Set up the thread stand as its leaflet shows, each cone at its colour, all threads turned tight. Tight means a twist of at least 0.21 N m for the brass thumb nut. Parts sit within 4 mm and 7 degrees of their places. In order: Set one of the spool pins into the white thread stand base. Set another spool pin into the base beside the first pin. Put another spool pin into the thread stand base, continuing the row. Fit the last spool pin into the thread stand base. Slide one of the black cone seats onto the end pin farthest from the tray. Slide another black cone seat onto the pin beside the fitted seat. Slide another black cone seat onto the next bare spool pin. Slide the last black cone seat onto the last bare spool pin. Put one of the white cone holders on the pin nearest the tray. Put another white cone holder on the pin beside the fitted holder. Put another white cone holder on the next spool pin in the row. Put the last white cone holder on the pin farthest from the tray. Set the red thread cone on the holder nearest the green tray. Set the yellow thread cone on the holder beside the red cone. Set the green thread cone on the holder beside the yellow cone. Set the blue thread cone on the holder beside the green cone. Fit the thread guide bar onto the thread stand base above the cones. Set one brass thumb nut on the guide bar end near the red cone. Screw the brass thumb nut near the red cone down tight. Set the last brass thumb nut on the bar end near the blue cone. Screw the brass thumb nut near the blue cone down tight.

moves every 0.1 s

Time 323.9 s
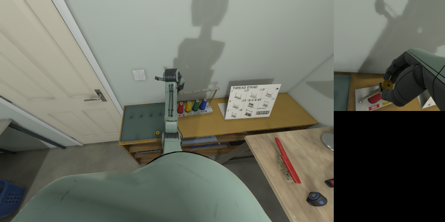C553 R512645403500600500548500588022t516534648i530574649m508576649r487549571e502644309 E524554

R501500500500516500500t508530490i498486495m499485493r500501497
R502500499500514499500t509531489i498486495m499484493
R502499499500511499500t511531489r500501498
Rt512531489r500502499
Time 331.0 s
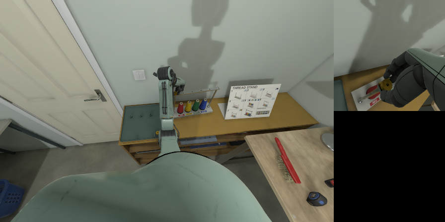C553 R513645403500600500571500571032t519529649i532579650m508581650r487551568e498642312 E524554

Rt500495500i499508500m500507500r500497508
Rt501499500r500499507
R499499500r500500505
R500497500t501500500i500501500m500501500
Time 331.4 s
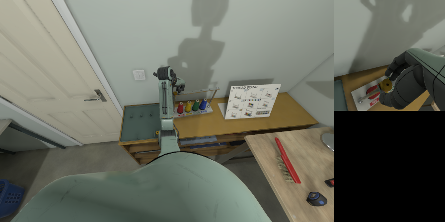C553 R513645403500600500571500571044t519524649i531587650m508587650r487548578e498642312 E524554

R500494500m500501500r500500502
R500489499
R499486500
R496483500500497500500
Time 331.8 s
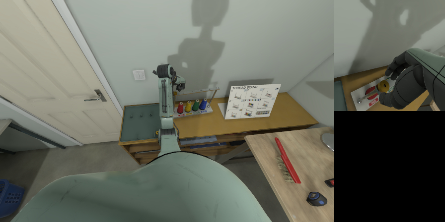C553 R512641403500600500570500571045t520524648i531588650m508588650r487548580e498640314 E524554

R492482500500495500500
R487488500500494500500
R485495500500495500500
R490500499
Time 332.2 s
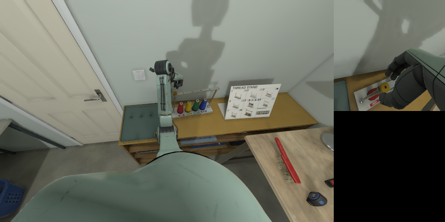C553 R507635403500600500565500576045t520524648i531588650m508588650r487548580e496638316 E524554

R496501500500499500500
hold
R501500500
hold
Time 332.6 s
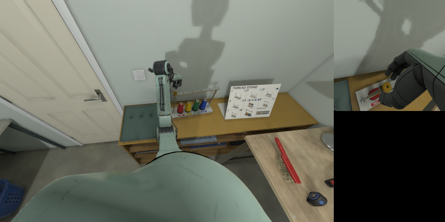C553 R506636403500600500564500577045t520524648i531588650m508588650r487548580e496638315 E524554

hold
Rt500499501i500502501m500499499
Rt500491502i498511502m499489494
Rt499479502i495524502m498474476
Rt500473500i493530499m499467454
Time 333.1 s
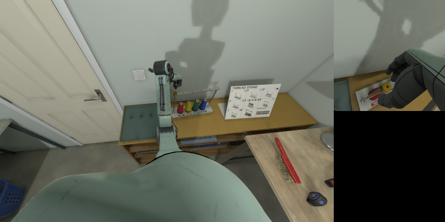C553 R507636403500600500564500577054t519515650i529600652m507576642r487548580e496638315 E524554

Rt500472497i493525497m501476448
Ri493514496m501490466
Rm501498488
Rm500500496
